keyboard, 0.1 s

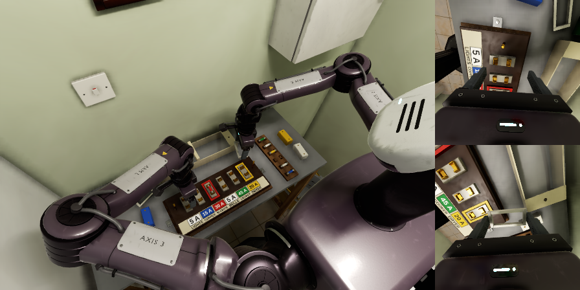R 111 785 531, -4 100 0, -21 -1 98, 81. L -102 794 330, 0 100 0, -54 0 84, 92. Base. Camera 1734, 1 82 57, 100 -2 0

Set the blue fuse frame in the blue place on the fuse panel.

R> a13 r1 s19 q1 x5 L> a14 f2 s19
